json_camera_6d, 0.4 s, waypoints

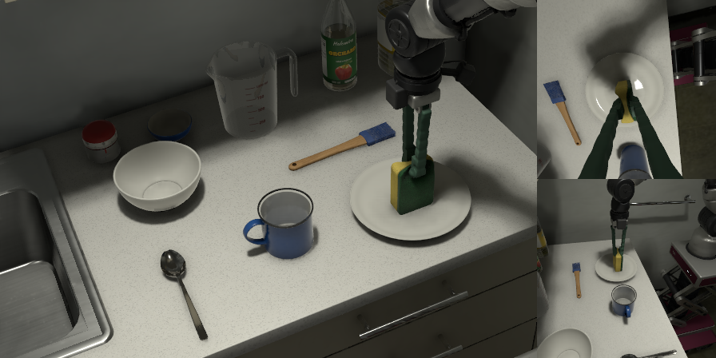R 232 -25 1427, 8 73 68, 40 60 -69, 7. Camera 1055, -8 -74 -67
{"arm": {"position": [0.232, -0.025, 1.427], "rotation": [0.915, -0.321, 0.244, 0.396, 0.601, -0.695], "gripper": 0.007}}

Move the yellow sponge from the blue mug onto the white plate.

{"arm": {"position": [0.231, -0.025, 1.427], "rotation": [0.915, -0.319, 0.247, 0.397, 0.597, -0.697], "gripper": 0.046}}
